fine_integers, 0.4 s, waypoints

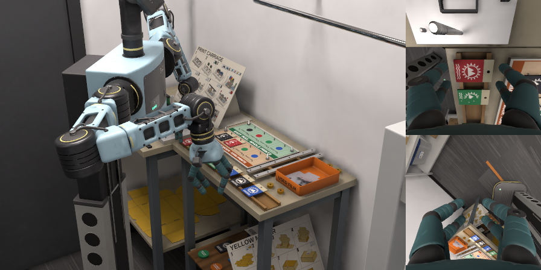R 364 -298 288, 17 0 -98, -98 0 -17, 30, tips 19 -23 131, 19 23 131, -19 23 131, -19 -23 131. L 83 482 31, 0 0 -100, 72 69 0, 88, tips 19 52 131, 19 -53 131, -19 -52 131, -19 52 131. Base. Camera 636 -1456 1018, -22 87 -44, 97 24 -2
36411,-29803,28786,-21341,21272,-1880,3013,1866,-2311,13117,1857,2322,13094,-1857,2290,13129,-1857,-2290,13131,8310,48248,3118,12288,28904,-17,8826,1862,5195,13119,1857,-5251,13134,-1857,-5204,13138,-1857,5183,13116,0,0,0

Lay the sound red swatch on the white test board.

36401,-29796,28795,-21332,21264,-1856,3036,1865,-2298,13114,1857,2392,13146,-1857,2291,13124,-1857,-2348,13064,8300,48201,1131,12131,28982,-25,8818,1861,5194,13116,1857,-5244,13131,-1857,-5235,13133,-1857,5167,13116,14,18,-6
